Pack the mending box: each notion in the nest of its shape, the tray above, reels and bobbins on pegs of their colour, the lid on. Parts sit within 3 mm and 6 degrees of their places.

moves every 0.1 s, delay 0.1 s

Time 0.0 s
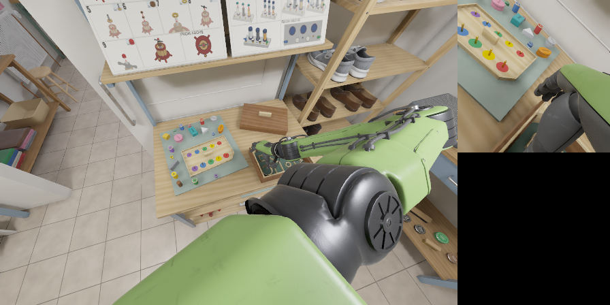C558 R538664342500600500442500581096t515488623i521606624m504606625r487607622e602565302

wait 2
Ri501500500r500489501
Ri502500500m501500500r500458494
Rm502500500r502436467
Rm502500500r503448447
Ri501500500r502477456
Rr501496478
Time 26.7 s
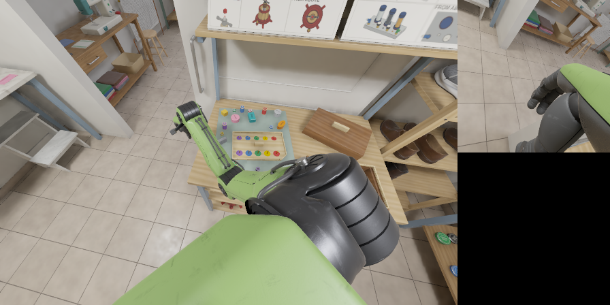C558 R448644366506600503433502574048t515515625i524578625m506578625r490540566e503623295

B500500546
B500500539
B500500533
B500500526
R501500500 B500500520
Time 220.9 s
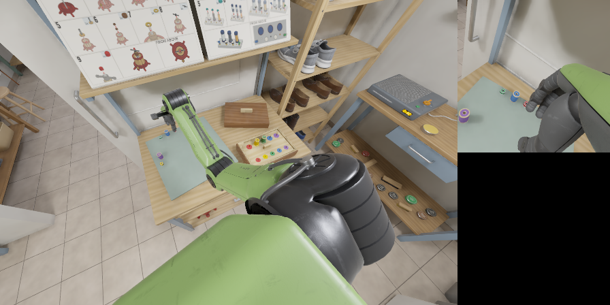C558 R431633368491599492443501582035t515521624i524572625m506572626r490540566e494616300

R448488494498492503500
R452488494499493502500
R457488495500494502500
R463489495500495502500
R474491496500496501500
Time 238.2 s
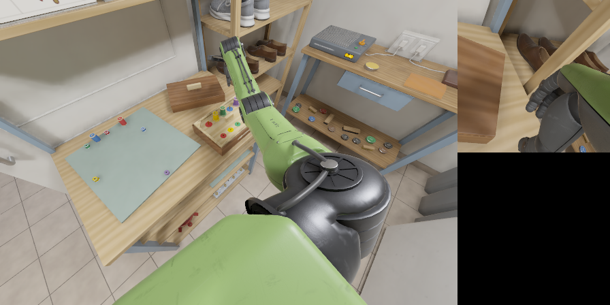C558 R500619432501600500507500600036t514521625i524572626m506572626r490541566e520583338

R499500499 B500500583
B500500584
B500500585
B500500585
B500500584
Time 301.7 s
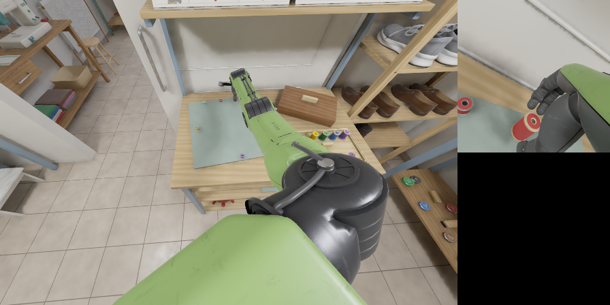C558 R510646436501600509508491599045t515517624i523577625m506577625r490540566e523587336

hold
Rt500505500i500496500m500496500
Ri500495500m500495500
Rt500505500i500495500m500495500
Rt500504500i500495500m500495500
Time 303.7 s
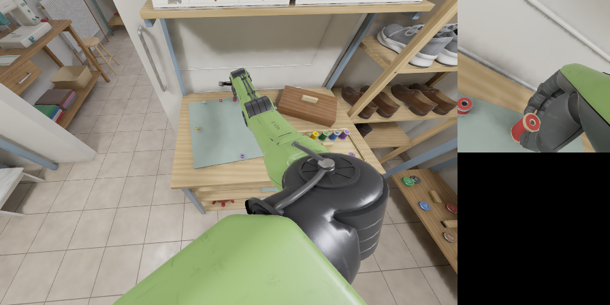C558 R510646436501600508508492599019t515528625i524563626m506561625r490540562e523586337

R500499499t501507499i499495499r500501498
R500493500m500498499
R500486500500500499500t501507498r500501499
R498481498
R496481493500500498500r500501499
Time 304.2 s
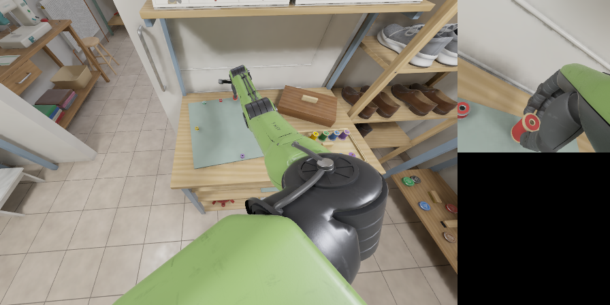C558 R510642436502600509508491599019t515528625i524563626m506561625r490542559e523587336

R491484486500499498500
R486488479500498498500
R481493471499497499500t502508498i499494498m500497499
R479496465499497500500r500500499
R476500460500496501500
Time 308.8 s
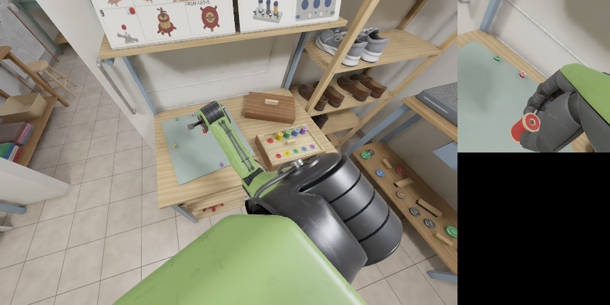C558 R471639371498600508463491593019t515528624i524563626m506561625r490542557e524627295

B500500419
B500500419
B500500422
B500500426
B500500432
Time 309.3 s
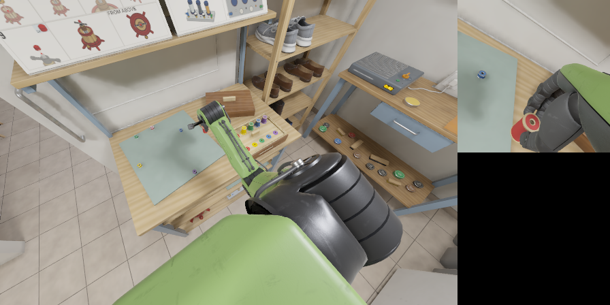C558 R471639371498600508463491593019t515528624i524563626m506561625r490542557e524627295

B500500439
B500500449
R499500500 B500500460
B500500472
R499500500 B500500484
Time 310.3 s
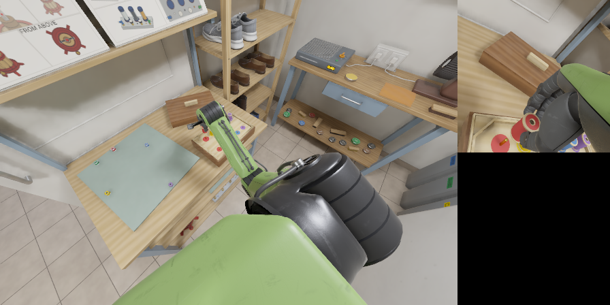C558 R470639371497600508463492592019t515528624i524563626m506561625r490542557e523627295

R499508500500500501500
R497516500500501502500
R498519500
R499516500
R500513499500500500500
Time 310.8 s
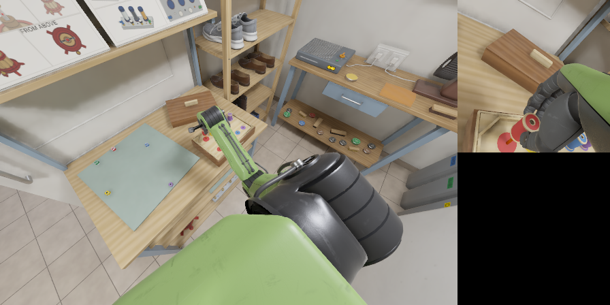C558 R470645372496600508464491593019t515528624i524563626m506561625r490542557e524628293

R500509499
R500507500500499500500
R500507500
R500508500
R500507500
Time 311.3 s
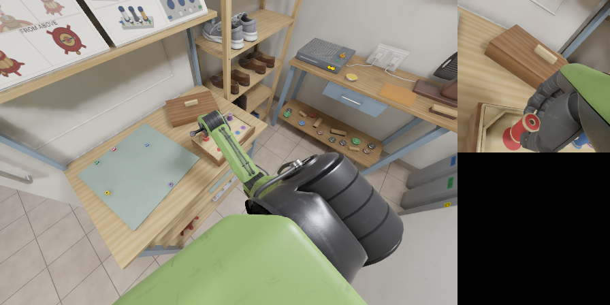C558 R470650371496600508463491592019t515528624i524563626m506561625r490542557e525629292

R500507500
R500507500
R500507500
R500507500
hold
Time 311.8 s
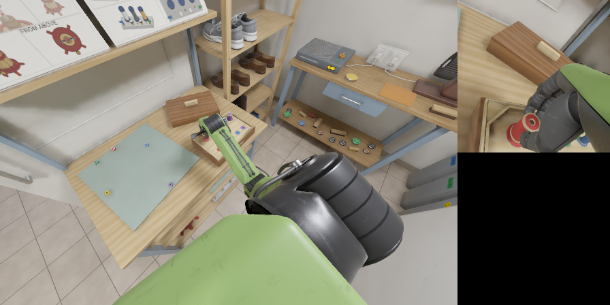C558 R470654371495600508463491592019t515528624i524563626m506561625r490542557e525629291

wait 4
Rt501504500i499497499m500499500
Rt500499500i500499500m500499500
Rt500498500i500501500m500502500
R500501500t500497500i500503500m500503500
Rt500497500i500504500m500505500
Rt500494500i500509500m500509500r500499502
Rt500497500i500507500m500508500r500499505
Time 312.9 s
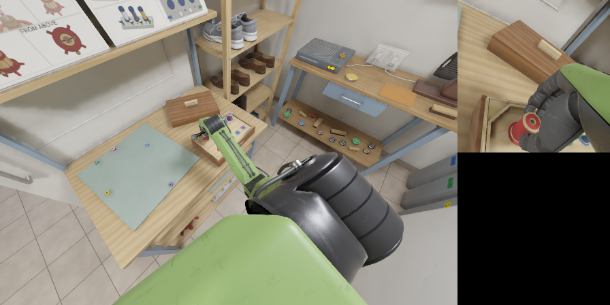C558 R470655371495600507463491592025t515525624i524566626m506564625r490542557e526629290

Rt500498500r500498506
Ri499501500r500499505
Rr500499504
R499496500
R499488500
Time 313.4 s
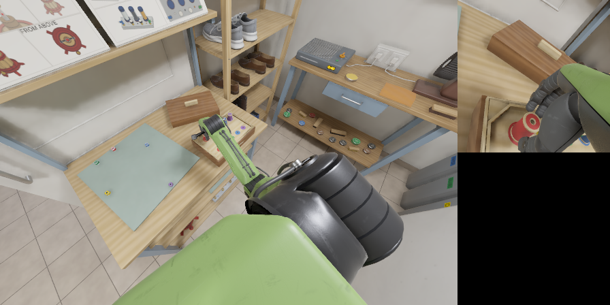C558 R470655371495600507463491592036t515521624i524572626m507572625r490540564e526629290

R497480500500499499500
R494475499500497498500
R483478497500494498500
R467486496498490499500
R455495495496487498500
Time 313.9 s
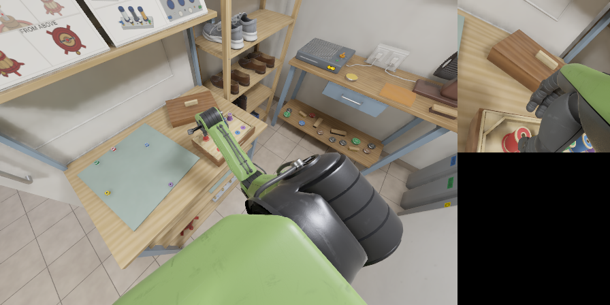C558 R466645371497600508458492591036t515521624i523572626m506572625r490540566e521628293

R449500494496486498500
R448503494497485499500
R448504493498486499500
R451504493498487499500
R454503494499488499500
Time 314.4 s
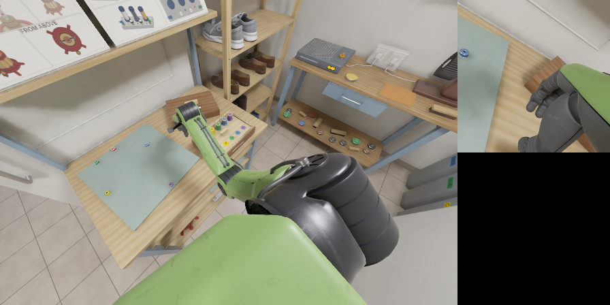C558 R442645368499600501437498578036t515521624i523572626m506572625r490540566e501621296

R459502495500489500500
R464501494500491500500
R475501495500493500500
R488500497
hold
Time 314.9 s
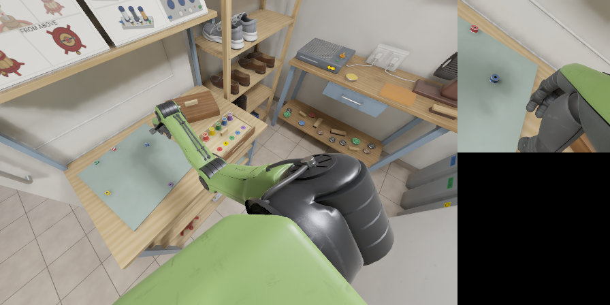C558 R422646366500600500424500565036t515521624i523572626m506572625r490540566e488614298

hold
hold
hold
hold
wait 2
B500500503
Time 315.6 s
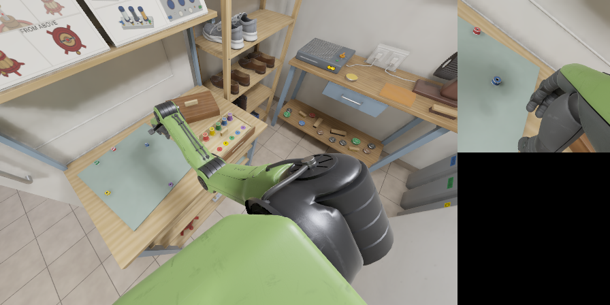C558 R421646365500600500424500565036t515521624i523572626m506572625r490540566e488613298

B500500513
B500500528
R499500500 B500500544
B500500556
R498500500 B500500566
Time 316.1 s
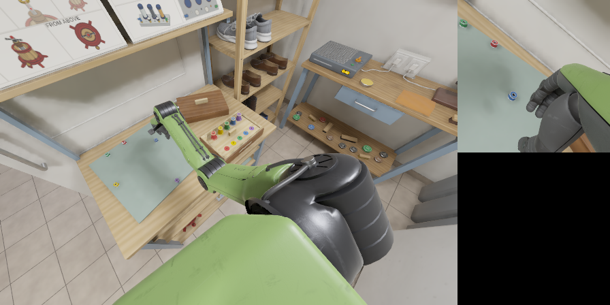C558 R421646365500600500424500565036t515521624i523572626m506572625r490540566e489613298

B500500572
B500500576
R500500499 B500500575
B500500572
B500500565
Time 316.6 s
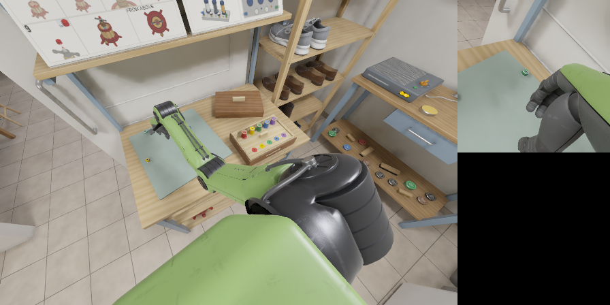C558 R421646365500600500424500564036t515521624i523572626m506572625r490540566e489613298

B500500555
R501499500 B500500543
B500500530
R501500500 B500500514
R502500501
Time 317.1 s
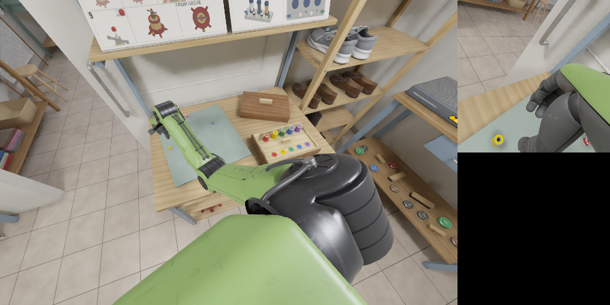C558 R421646365500600500424500565036t515521624i523572626m506572625r490540566e488613298

hold
hold
R499500499
hold
hold
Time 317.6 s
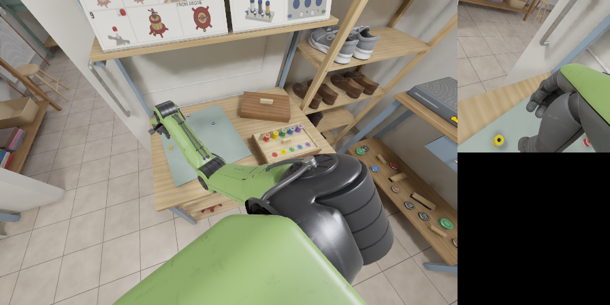C558 R421646366500600500424500565036t515521624i523572626m506572625r490540566e488613298

hold
R498507497t500498500i500502500m500502500
R496516494
R497525495
R498529498
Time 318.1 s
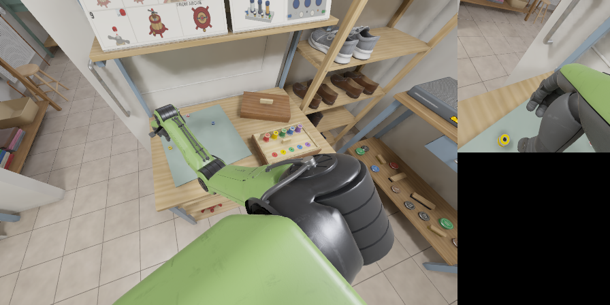C558 R420650364499600499423500564039t515520624i523574626m507574626r490540566e488614297

R500532499500501500500
R500530500
R500527500
R500522500
R500517500
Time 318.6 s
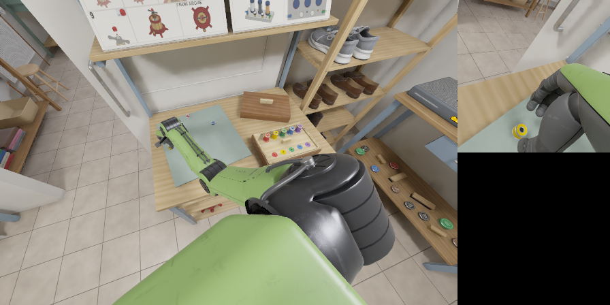C558 R420666364500600499424500565039t515520624i523574626m507574626r490540566e489615296

R500512500
R500509500500500500500
R501507500
R500504500
hold
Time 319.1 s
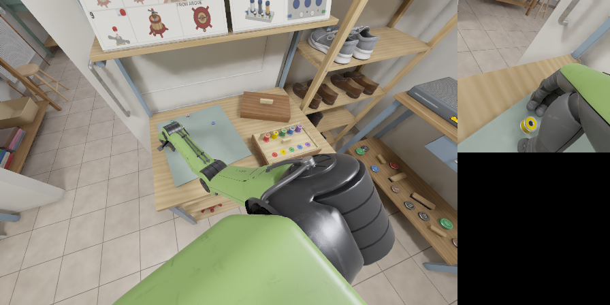C558 R420671364500600500424500565039t515520624i523574626m507574626r490540566e489615296

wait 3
Rt500505500i500495500m500495500
Rt500506500i500494500
Ri500494500m500495500
Rt500505500i500493500m500494500
Rt500504500i500493500m500495500
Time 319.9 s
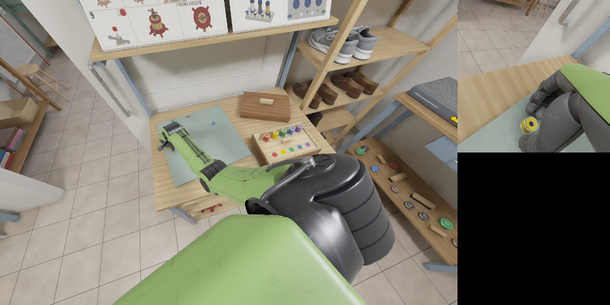C558 R420671364500600500424500565029t515525624i523569626m506569625r490540566e489615296

Rt500504500i500493500m500494500
Rt500504500i500493500m500494500
Rt500504500i500493500m500494500
Rt500504500i500492499m500494500
R501501500t500500499i500498499m500497500
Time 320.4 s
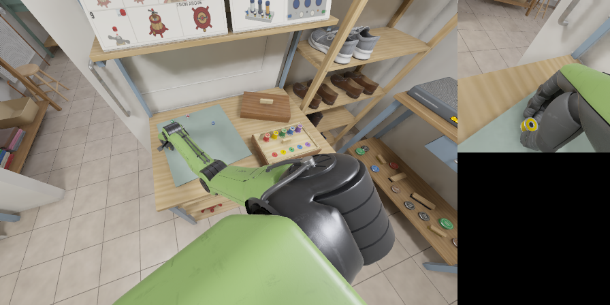C558 R420671364500600500424500565016t515530625i524561626m506561626r490540566e489615296

Rt500506498i499496498m500498498
Rt501510497i499496498m500498498r500500497
hold
Rr500500497
Rt501507499m500497499r500500497
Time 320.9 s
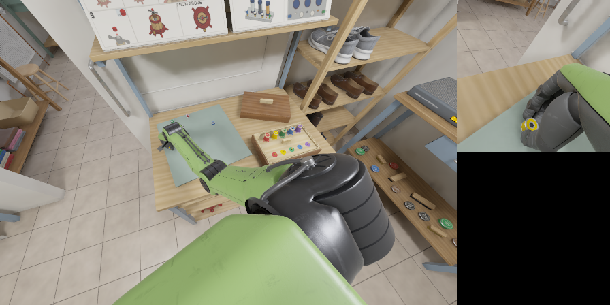C558 R420671364500600500424500565013t515531624i524558626m507559625r490540563e489615296

hold
Rr500500497
R500499500
R500493500
R501484501500500501500r500501498
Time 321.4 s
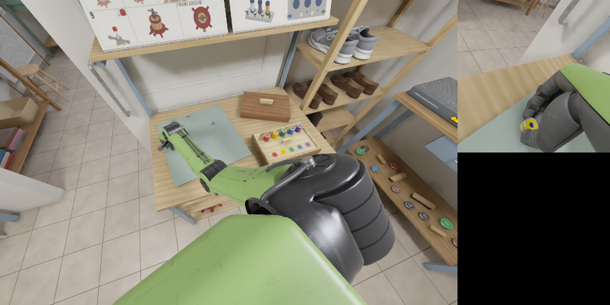C558 R420671364500600500424500565013t515531625i524558626m507559625r490540559e489615296

R505476501500502501500
R513473500499504501500
R527474500499507501500r500502499
R539478499499509500500
R547482499499510499500
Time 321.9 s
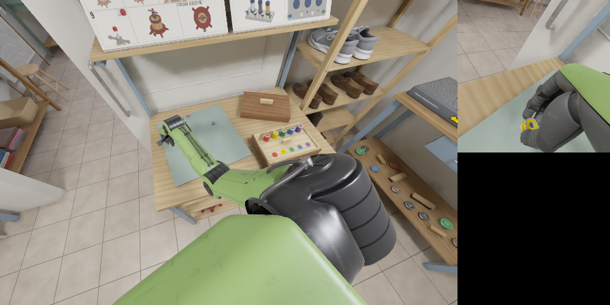C558 R426660364498600499428500569013t515531625i524558626m507559625r490541557e493619294

R551485499500511499500
R552488499500512499500
R553490499500514499500
R553490500500515499500
R552490500500515499500
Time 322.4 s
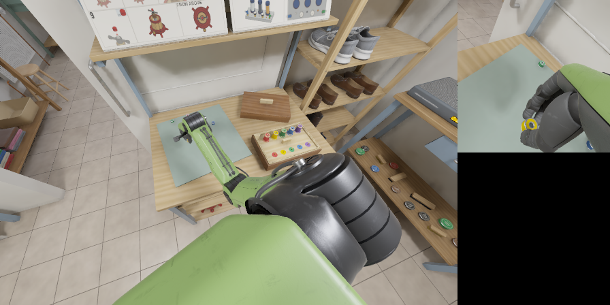C558 R452652363499600499444500583013t515531625i524558626m507559625r490543557e510627289

R549490500500514499500
R545491500500514498500
R539491500500512498500
R532492500501510499500
R519495500501506499500
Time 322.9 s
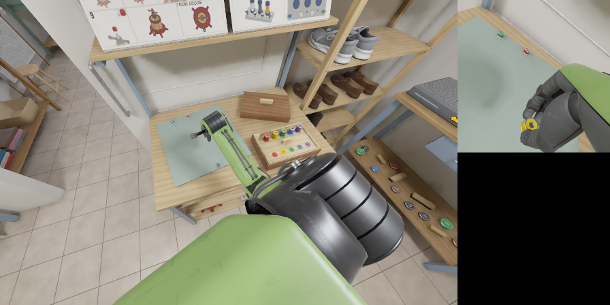C558 R476647362500600500467500594013t515531625i524558626m507559625r490543557e528630289

hold
hold
hold
hold
hold
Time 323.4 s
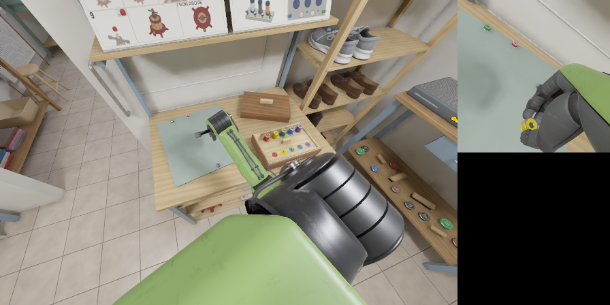C558 R481646362501600500471500596013t515531625i524558626m507559625r490543557e532630290

Rt500508498i499496499 B500500493
B500500481
B500500467
R501500500 B500500454
R502500500 B500500443
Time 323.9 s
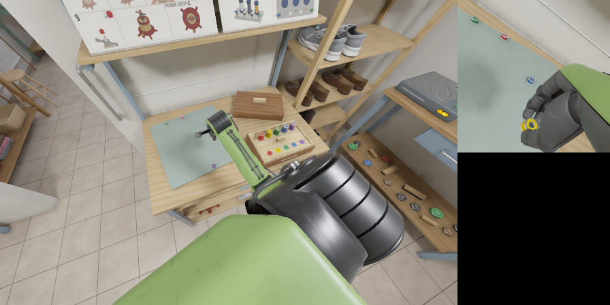C558 R481646362501600500471500596013t515531625i524558626m507559625r490543557e531630290

B500500434
B500500428
B500500423
B500500421
B500500421
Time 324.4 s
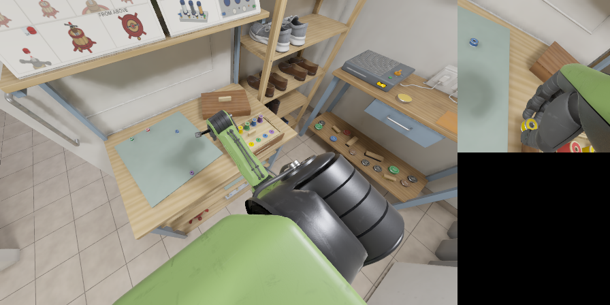C558 R481646362501600501472500596013t515531625i524558626m507559625r490543557e530630290

B500500425
B500500431
B500500439
B500500449
B500500461
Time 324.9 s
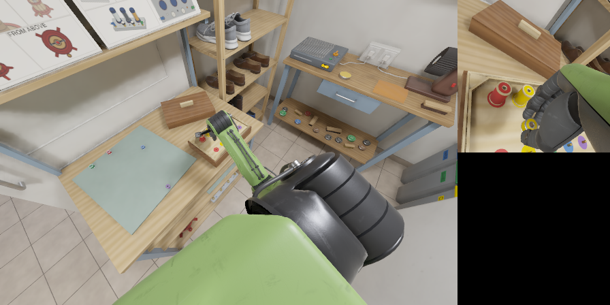C558 R481646362501600501471500596013t515531625i524558626m507559625r490543557e531630290

B500500474
R499500500 B500500487
hold
Rt502508498
R499499500
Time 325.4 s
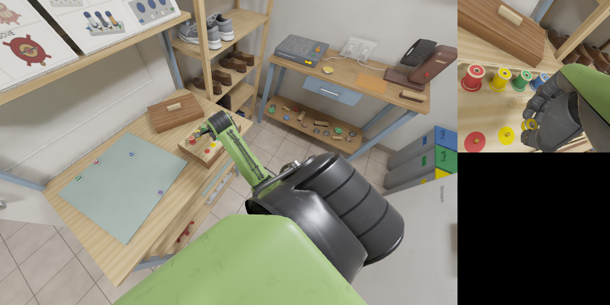C558 R481646362501600501471500596013t515531625i524558626m507559625r490543557e532630290

hold
hold
hold
R497507499500497499500
R494515498499494498500
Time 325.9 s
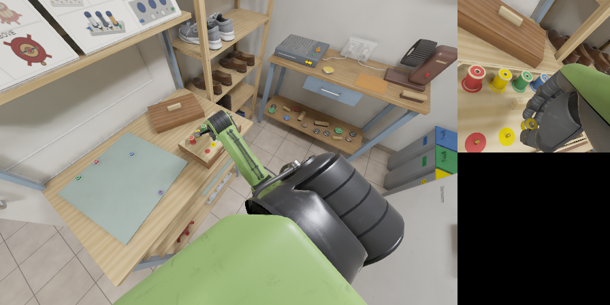C558 R481646362501600501471500596013t516531625i524559626m507559625r490543557e532630290

R495521498499495498500
R497520499500496499500
R500517499
R500512499500499500500t500508498
R500508500
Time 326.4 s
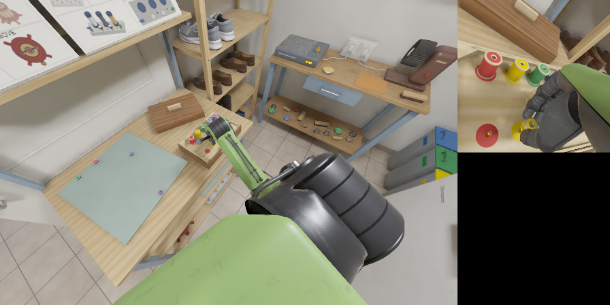C558 R479655362503600500464501593013t516531625i524559626m507559625r490543557e531631286

R500506500
R500506500
R500506500500499500500
R499505500
R499505500
